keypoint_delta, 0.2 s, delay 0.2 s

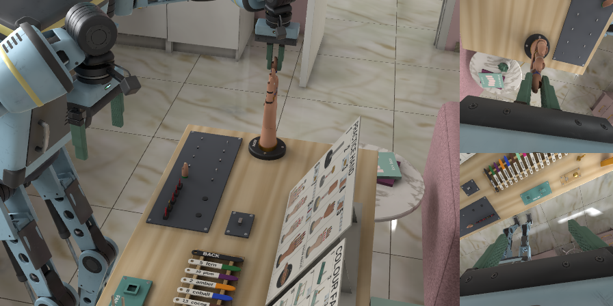R -212 671 1036, 0 100 0, -39 0 -92, 110. L 149 835 1669, 0 100 1, -98 0 21, 16. Base. Camera 1100, 2 56 83, 100 -3 0

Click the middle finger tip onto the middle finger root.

R500500500 L499509501516500495484500502 B500500500
